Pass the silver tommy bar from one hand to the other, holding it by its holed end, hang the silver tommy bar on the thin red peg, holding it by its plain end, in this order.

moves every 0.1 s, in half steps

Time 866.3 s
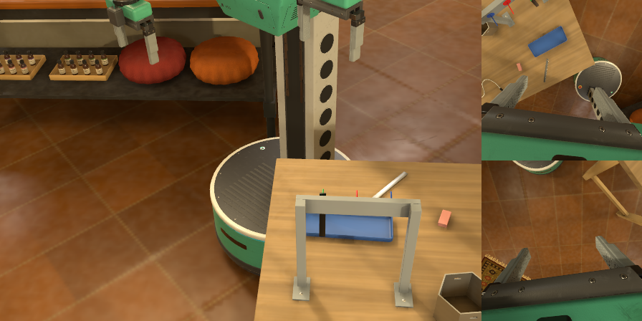C540 R432662546499600500569500428110e393614631 L533640497500600500432500573110e609597550

R501498504 L501498504500500500492
L507514504
L517542505500500500484
R499498502 L530572504
L541596503500500500485e537554502
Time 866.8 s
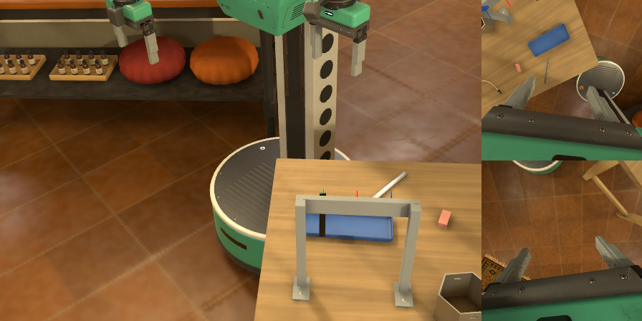C540 R432662546499600500569501428110e394614631 L538652498500600501432499573077e614603550

L545608504e535544509
L544610506498502499485e529530516
L544614506e523520516
L544610506498500499486e515510514
L545610504e508506508
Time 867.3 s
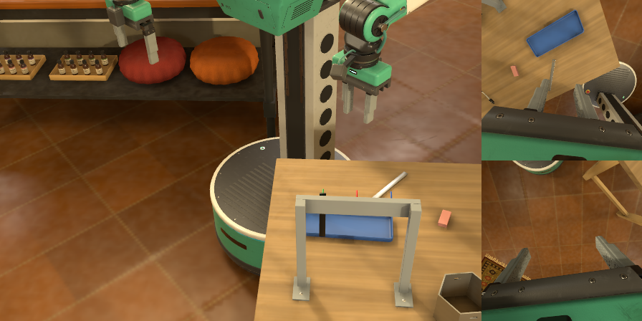C540 R432662546499600500569501428110e393614631 L548681498500600500433500574042e622611555

L545612504500500500485
L547614504
L545610504499502498489
L543610503
L538608504498500499497
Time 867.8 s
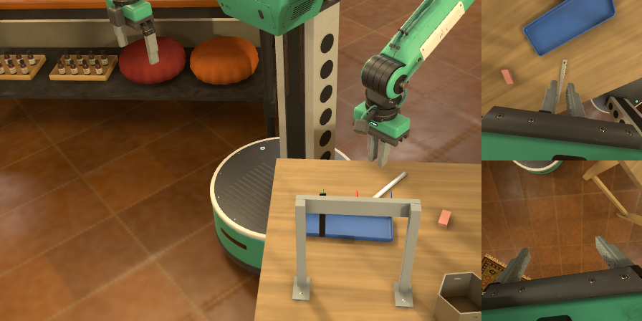C540 R432662546499600500569501428110e393614631 L561713498500600500433500574016e622614553

L528604503
L516594502
L505576503
L501554504
L499530502
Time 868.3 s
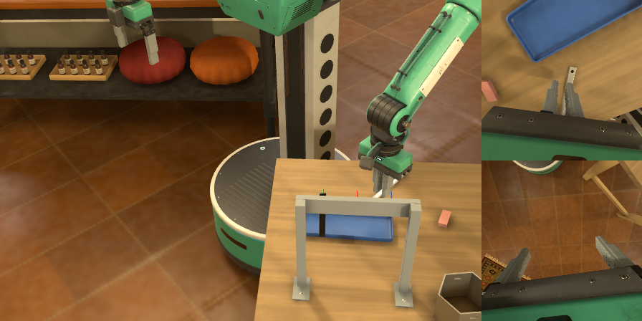C540 R432662546499600500569501428110e393614631 L565738499500600500433500574013e620622545

hold
hold
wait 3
L499496504
hold
L501496504
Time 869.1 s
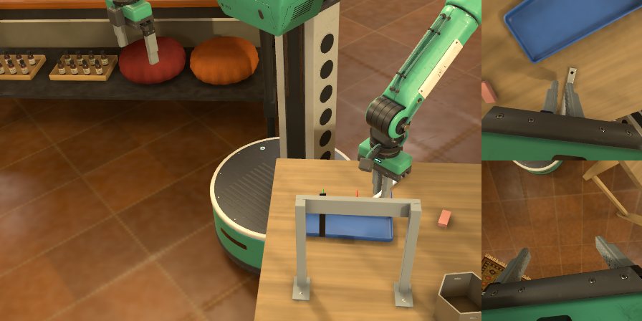C540 R432662546499600500569501428110e393614631 L564738499500600500433500574013e619623545

hold
hold
L499498502
L499502502
L499504504
L499506504
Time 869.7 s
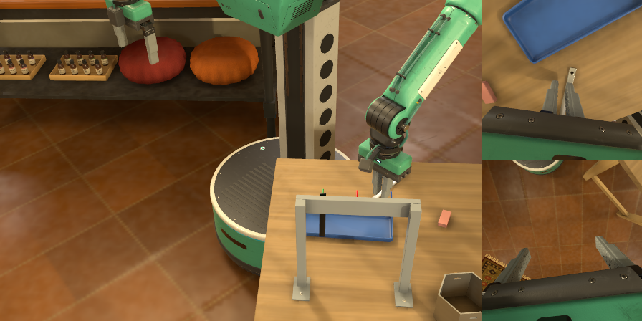C540 R432662546499600500569501428110e393614631 L564739499500600500433500574013e619623545

L499506504
L499508504
L499506504
L497506503
L497506503
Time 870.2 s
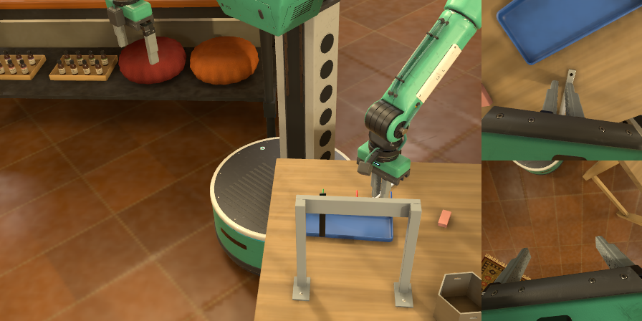C540 R432662546499600500569501428110e393614631 L564741499500600500433500574013e619624543

L499508504
L501508502
L501508502
L499508502
L499498502
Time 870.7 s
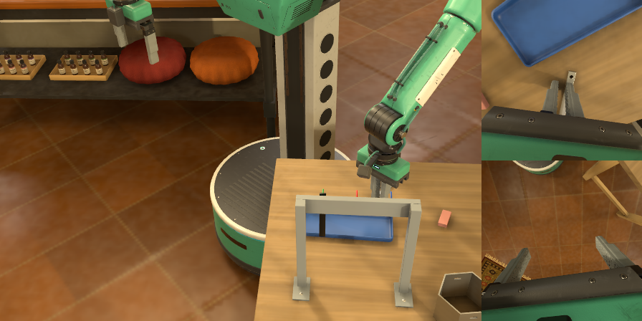C540 R432662546499600500569501428110e393614631 L564743499500600500433500574013e619626543

hold
hold
hold
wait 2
L499498502
L488500497500498500500
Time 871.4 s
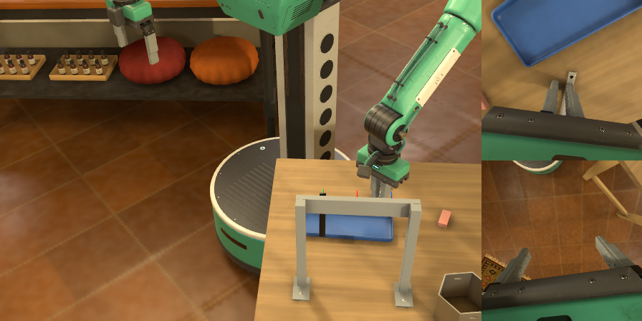C540 R432662546499600500569501428110e393614631 L564743499500600500433500574013e619626543

L475502493
L458502495500506500500
L444502502500516500500
L441504513498524499500
L448504525498530499500
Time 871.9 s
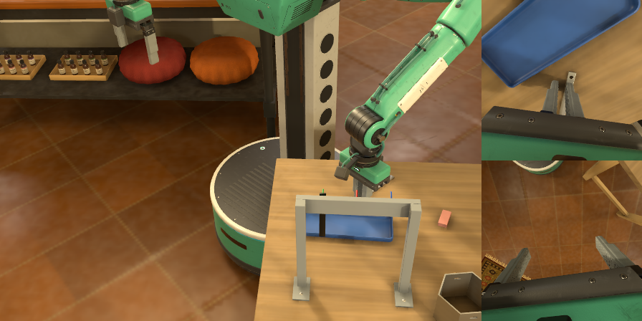C540 R432662546499600500569501428110e393614631 L552743499500600500440500580012e617633538

L454504533500534500500
L461504537500536500500
L467504539500536500500
L469504539500536500500
L473504540500534500500
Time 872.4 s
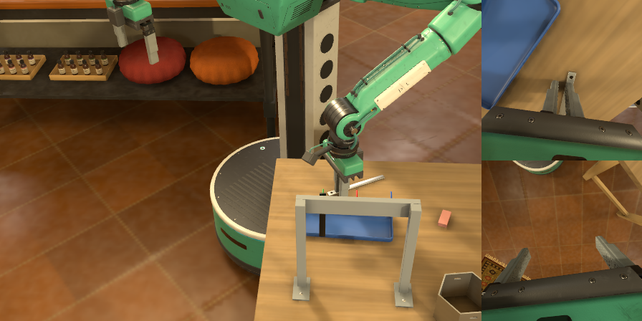C540 R432662546499600500569501428110e393614631 L543743507500600500466500594013e615638536

L476504545500534500500
L477504548500534500500
L478504550500536500500
L480504551500536500500
L479504555500534500500
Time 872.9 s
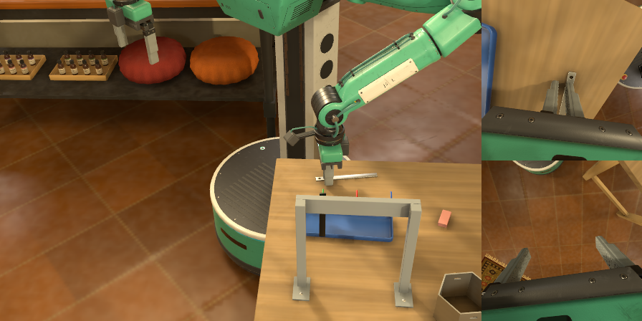C540 R432662546499600500569501428110e394614631 L536743519500600500502500600013e615640535

L472504557500530500500
L463504554501526498500
L448504538500520500500
L437504520500514500500
L431504511500514500500
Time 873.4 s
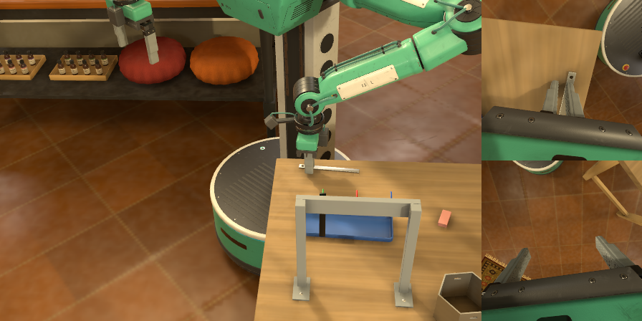C540 R432662546499600500569501428110e394614631 L524743530500600500523500597013e610652530

L434504507500514500500
L445504506500510500500
L457504505500508500500
L476504504
hold
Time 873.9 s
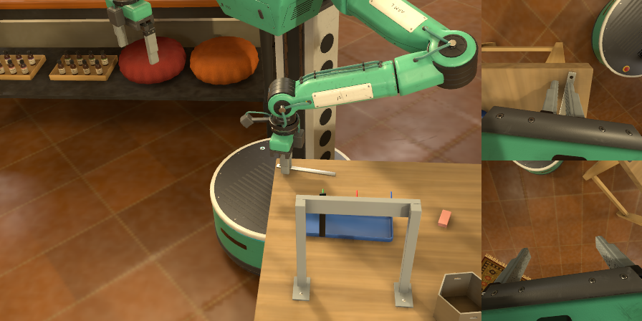C540 R432662546499600500569501428110e394614631 L512743531500600501532499595013e602667526

L499504502498502501500
hold
L499504502
L499500502
L499478502500498500500
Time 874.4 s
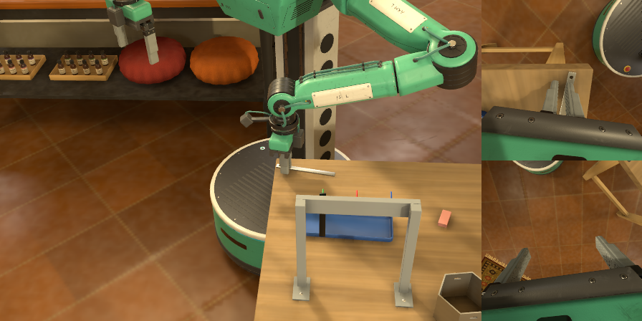C540 R432662546499600500569501428110e394614631 L511743531500600500532500595013e602667526

R503500503500500500496 L499450502501496498503
R520514501497508497500 L507420496501480496500
R542532497491516494488 L515404490504462493505
R568554493489524489500 L519408484506448491500
R586568490488530484491 L521424483508438492503
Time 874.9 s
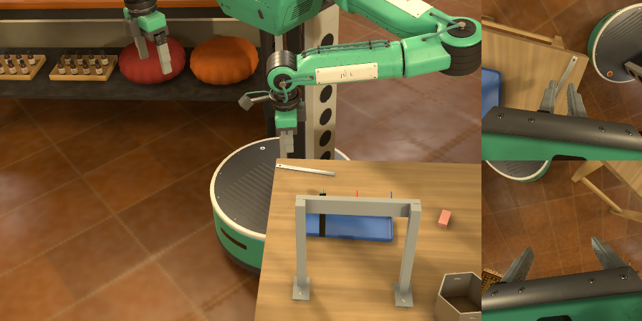C540 R443671544505600494558492419088e393618629 L514721528505600504501495600022e604659526

R594574488491532481500 L522434481508434494500
R599574487491532479492 L521434483505434497503
R596572488492532475500 L521436485502436499500
R598572489495532472491 L518438486502436501503
R598572489498532468500e518556472 L516440486501436504500
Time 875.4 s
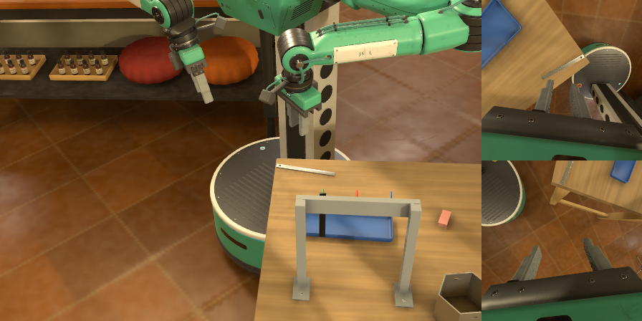C540 R470692540524596484527477406071e397631622 L520704523501599511442492581028e611648530

R601570487501532467491 L516442486500436508503
R599568487505532466500 L516444488501436511500
R600570489508534463490 L515446491500436515504e535450547
R601568487512534462500 L512448493500438516500e538448553
R600566489515534460494 L512450493501438519503e536446559
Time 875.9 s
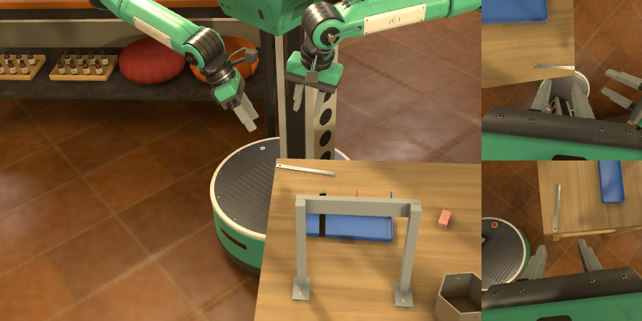C540 R498711536549585480489483402046e404649614 L524690519483598507407481533038e621633543

R596570490519536460500 L512454493504438524500
R581572491518532463500 L509458496503442526503
R553578494512520476500 L508464500505448526500
R525582498505510489500 L506468502505454526500
R506568502 L506474502505464520500
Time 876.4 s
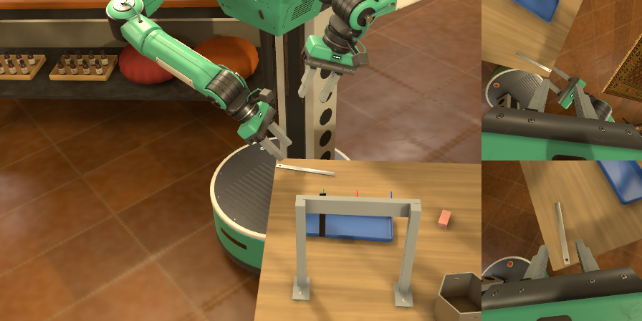C540 R513732534563575478467500405046e414671611 L526680518459591497410459484041e630621562

R499548502500502500497 L504482501505476514500
R498526501500500500500 L501492502502488507500
hold
hold
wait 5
R499496504
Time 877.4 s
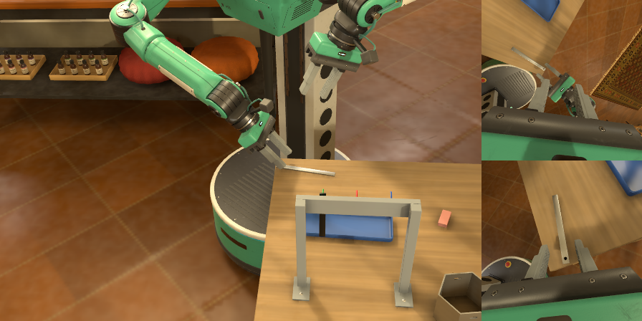C540 R513737534563574478467500406043e415676611 L527679518456590495413456476041e632619566

hold
hold
R501498504
hold
R499498502500500500481
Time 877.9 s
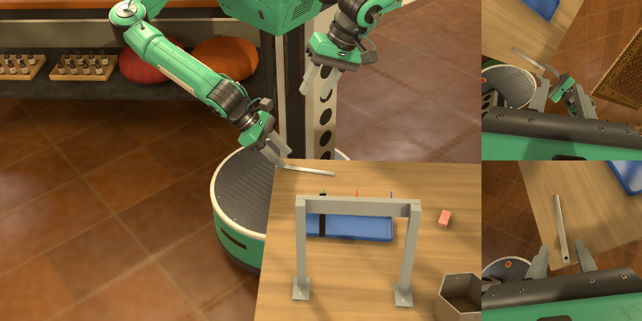C540 R513737534563574478467500406043e415676612 L527679518456590495413456476041e632619566

R501500502
R504504501
R504506501500498500500
R504506501
R504504501498498499500
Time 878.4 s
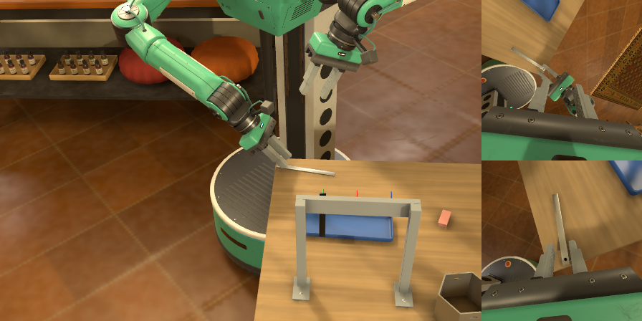C540 R514739534563574479468500405024e416677611 L527679518456590495413456476041e632619566

R504504501
R504506501500498500500
R504506501
R502506501
R499508502
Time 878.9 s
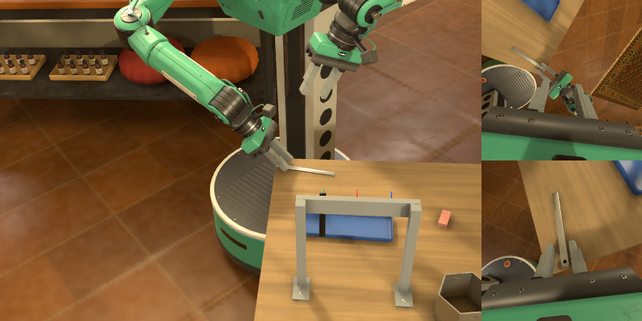C540 R514741533564574480469500405024e417679611 L527679518456590495413456476041e632619566

R499510504
R501510504
R499498502
hold
R501498502
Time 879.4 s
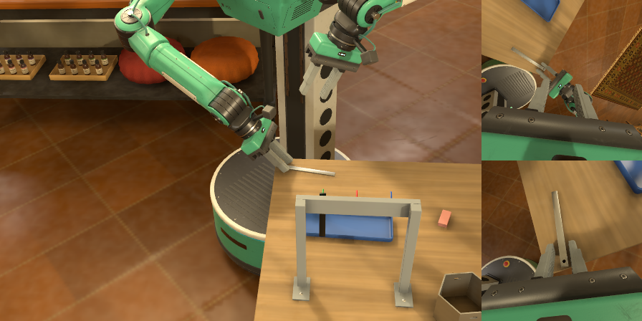C540 R514741533564574480469500405024e417679611 L527679517456590495413456476041e632619566

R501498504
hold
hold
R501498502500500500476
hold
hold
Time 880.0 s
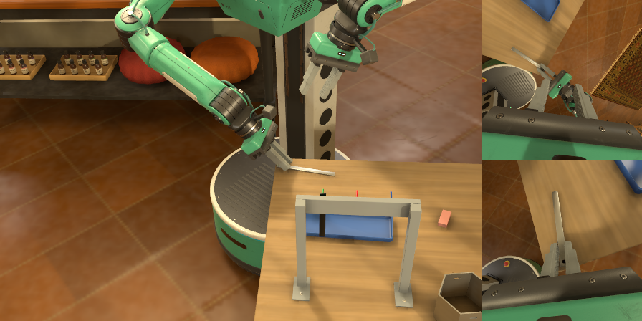C540 R514741533564574480469500405011e418679611 L527679518456590495413456476041e632619566

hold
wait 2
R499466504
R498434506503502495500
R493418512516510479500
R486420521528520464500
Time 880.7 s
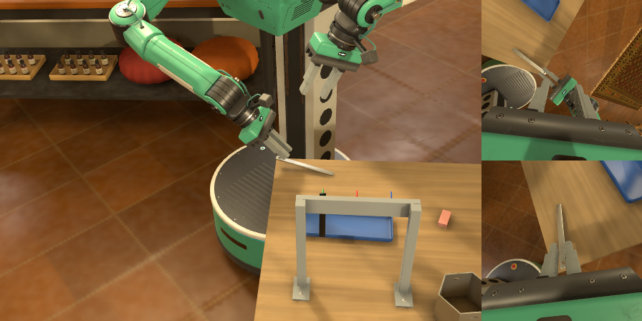C540 R514730534568571481466507406007e414676612 L527679518456589495414456476041e632619566

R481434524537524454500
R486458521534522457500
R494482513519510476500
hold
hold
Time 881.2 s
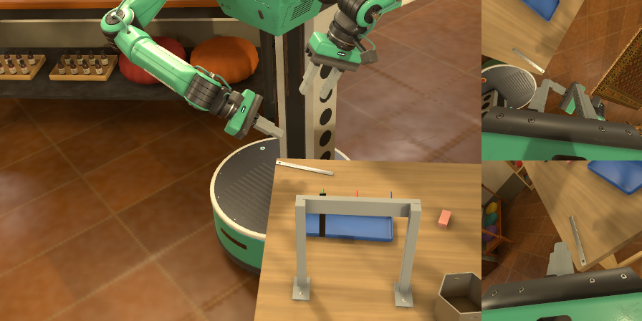C540 R511720538583554485460538416000e407683619 L527679518456590495413456476041e632619566

hold
hold
R504518499490496514514
R511540497478492527531
R516552494472490534500
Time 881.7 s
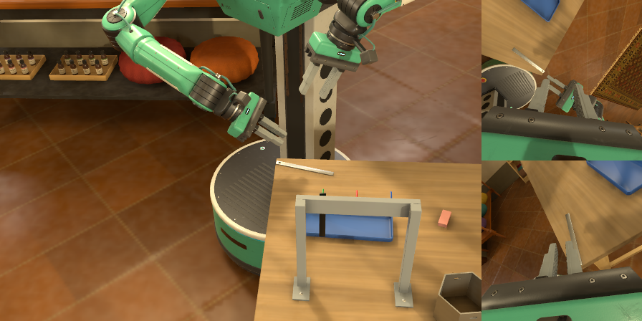C540 R512723537579559484459530414014e409681617 L526679518456590495413456476041e632619566

R514554493472490536515
R510544494477490531500
R507530496481492524500
R502516499490496514500
hold
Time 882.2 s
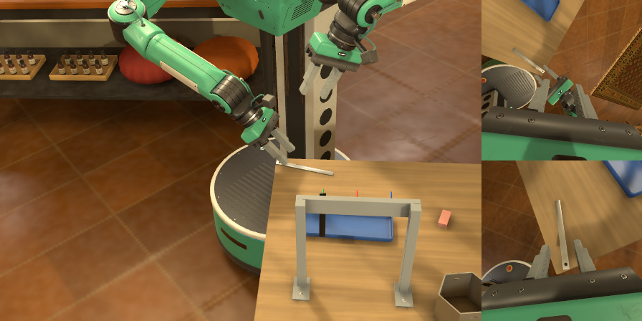C540 R515736535562574475463500407040e414673611 L527679518456590495413456476041e632619566

hold
hold
hold
R501498502
R503498503
hold
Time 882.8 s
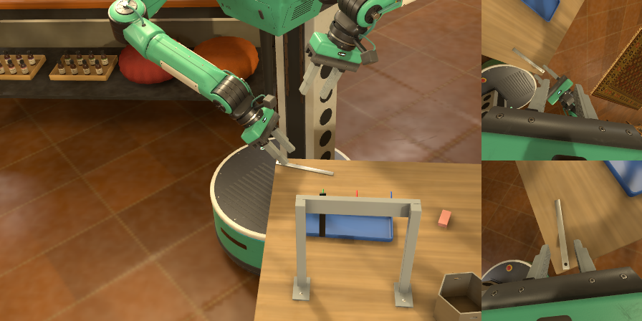C540 R515736535562574475463500407040e415673611 L527679518456590495413456476041e632619566

hold
hold
R499500502498500499484
R499504502
R499506504
R499506504
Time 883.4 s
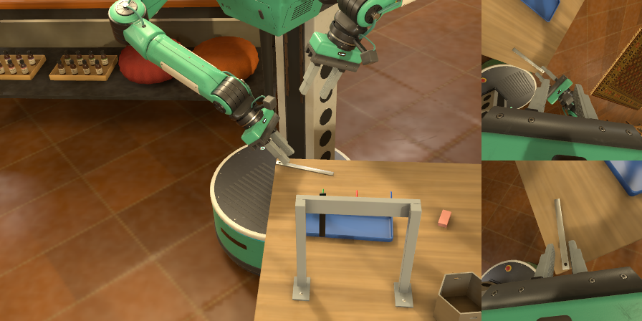C540 R515737535562574475463500407024e414674611 L527679518456590495413456476041e632619566

R499506502
R499506502500502500500
R501506502
R501506502
R499508504
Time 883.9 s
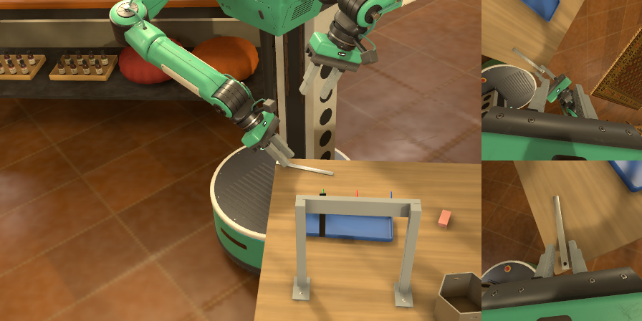C540 R515739535562574475462500407024e415675611 L527679518456590495413456476041e632619566

R499508504
R499508502
R499510502
R499510502
R499498502
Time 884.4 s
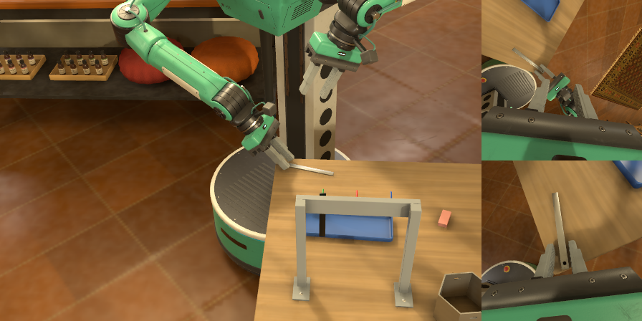C540 R515741535562574474462500407024e415677612 L527678518456590495413456476041e632619566

hold
hold
R501498504
hold
hold
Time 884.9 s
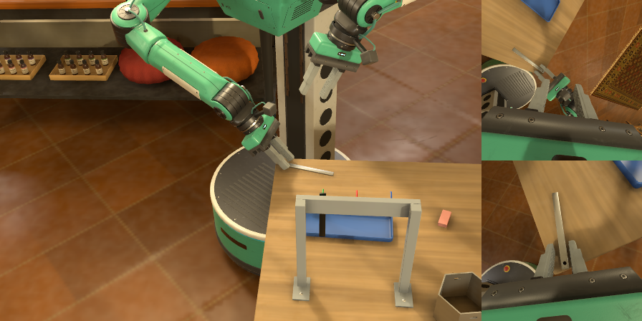C540 R515741535562574475462500407024e415677612 L527679518456590495413456476041e632619566

R499498502500500500476
hold
hold
hold
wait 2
R501484498
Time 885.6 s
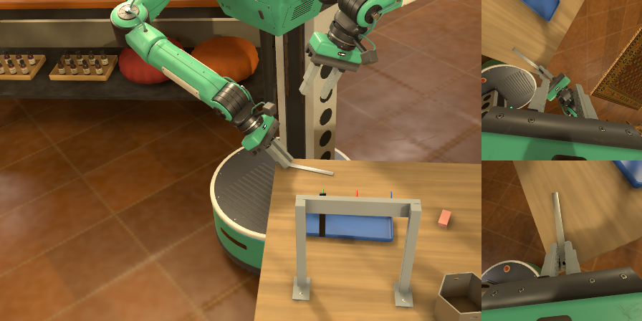C540 R515741535562574475462500407011e415677612 L527679518456590495413456476041e632619566

R502470494
R502466494
R501472496
R501482498
hold
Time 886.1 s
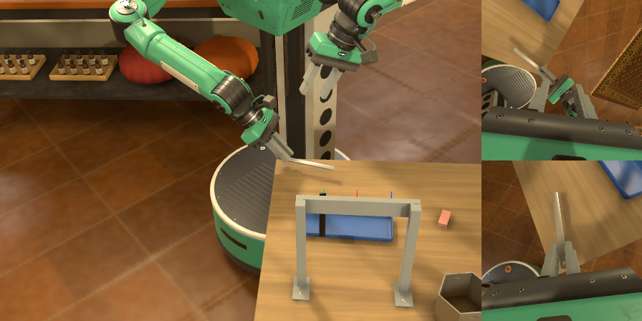C540 R515735534562574475462500407011e415673611 L527679518456590495413456476041e632619566

hold
hold
R500476500506504491500 L499498504500500500505
R498456499515508481500
R493454502525514467500
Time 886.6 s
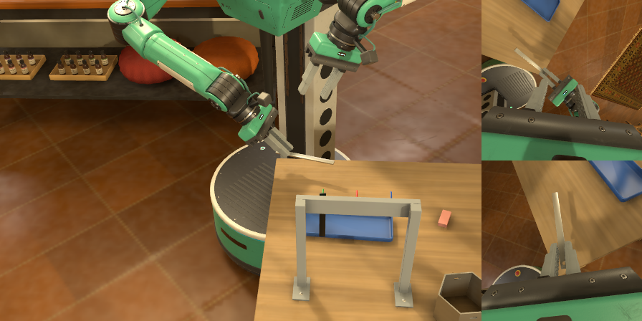C540 R515729533568570478459511410011e414674611 L527679518456590495413456476046e632619566

R490460506535520455500
R490462508540522451500
R492460508540520451500
R495460505541518449500
R493460502541516449500
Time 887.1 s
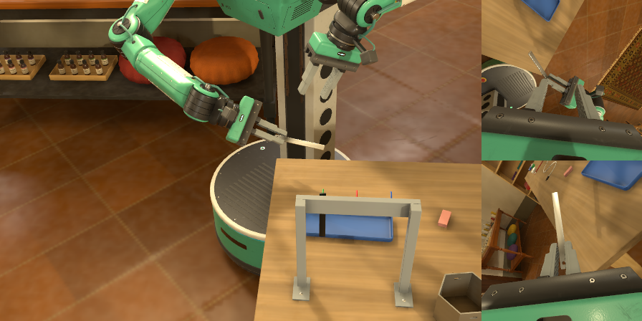C540 R512719534591540484461562432011e411690620 L527679518456590495413456476046e632619566

R496460501541516449500 L501498502
R496460501540514451500
R496458499543512449500
R497458495543512449500
R498460493543512449500
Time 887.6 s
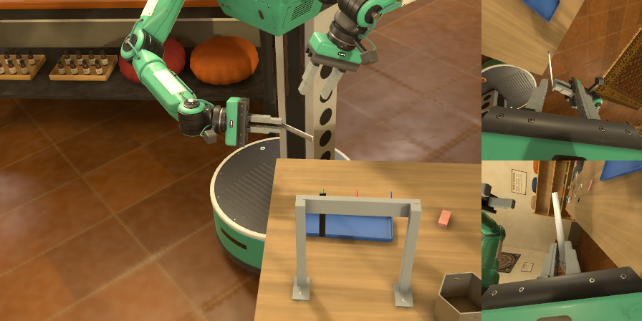C540 R511708533598501480493595468011e415705627 L527679518456590495413456476046e632619566

R500460492542510451500
R501460488544508452500
R502460486546508452500 L501496504499498502500
R504462485548508453500 L501490504502490507500
R507464483550506453500 L500484506507478514500
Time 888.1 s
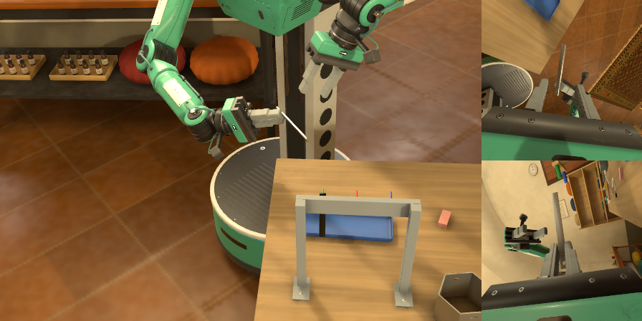C540 R511698528590472468532595506011e423716632 L527678518454589494415454473046e632619568

R507466481549506455500 L501484504509470521500
R510466480548506459500 L499492498510468525500
R510470478547506463500 L487518486507478519500
R510476480542504468500 L476542481
R507484483533502476500 L474544481
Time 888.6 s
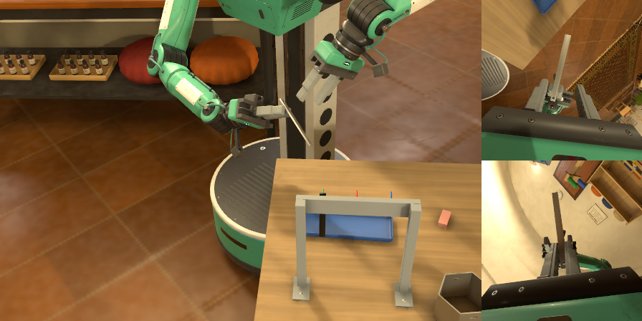C540 R514690522574459446565562543011e430721634 L523682515442581490431445453046e633619570

R505488491523502483500 L483532487
R504490499 L492514498
hold
R501496504500500500500
L499498502
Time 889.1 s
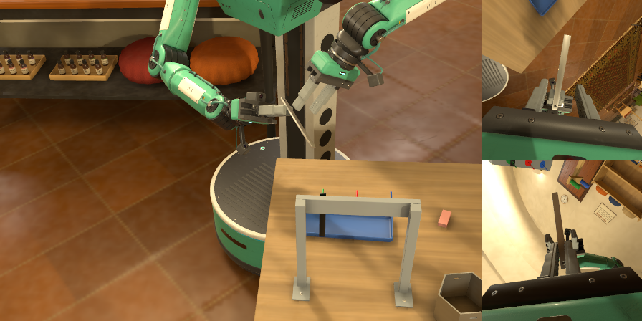C540 R514689521571460443569555547011e431722634 L522685513442581490431445453046e632620566

hold
hold
hold
L504514485500500500496
L506532462502500501488
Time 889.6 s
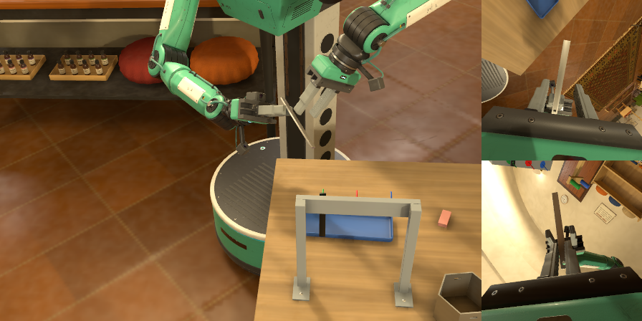C540 R514689521572460443569555547011e430722634 L522687512442581490431445453041e631621564

L505544450504502501500
L501550449501502502493
L495542464
L490528483500500500500
L493512496
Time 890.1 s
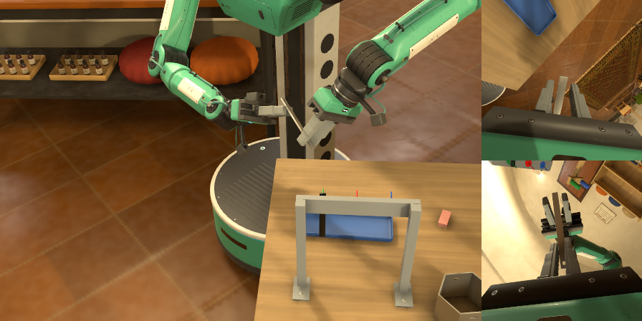C540 R514689521572460443569555547011e430722634 L521699500441580492431445453027e628627555

hold
hold
L501498504500498500473
hold
hold
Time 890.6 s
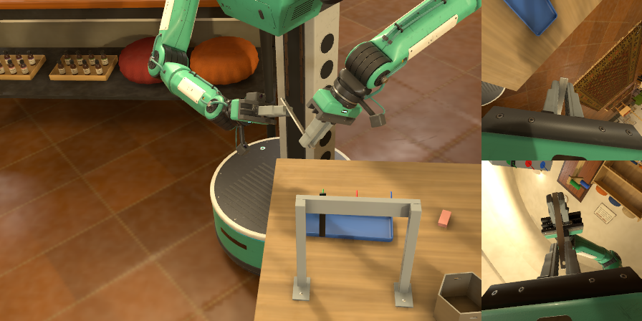C540 R514689521572460443569555547011e430722634 L521699500441581492432445452011e628627554

hold
hold
hold
R501498502500500500521
hold
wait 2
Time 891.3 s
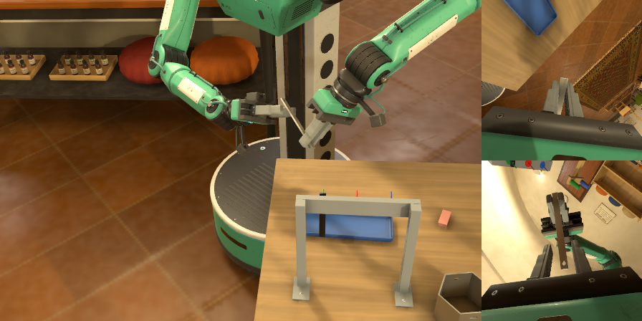C540 R514689520572460443569555547032e431722634 L521699500441581492432445452011e628627554

R491502512500500500506 L507490498501496504500
R473512524 L521478491503488511500
R457520536498500499508 L530474479509474521500
R449524544498500499500 L536478464512460532500
R454524541500500500504 L539484455514452541500
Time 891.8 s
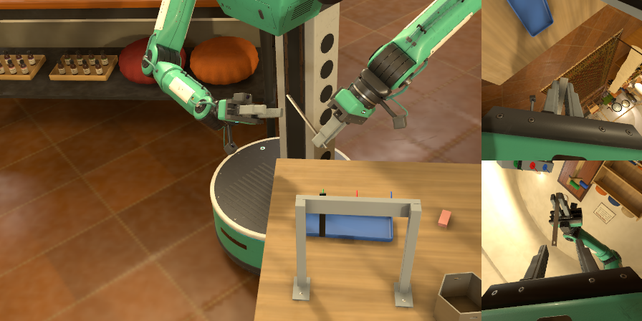C540 R505694528571460442569555547050e424725641 L528695494430569482457439434011e632626562

R465520532 L538486450513446543500
R480510520 L534488451514446541500
R491504510 L531492452512444540500
R497500503 L527494453512444540500e517544521
R499498502 L524496457510444540500e513546514
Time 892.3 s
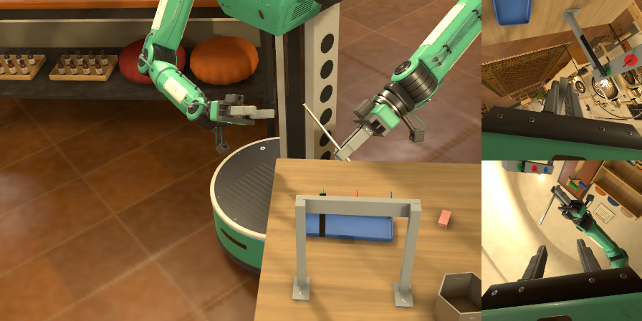C540 R501697531571460442569555547050e420727647 L536693481424546454514442419011e637635570

L519498460508444539500
L514500462508444539500e491500479
L507502465506444539500e486496465
L503504466504444540500
L504510468504442540500
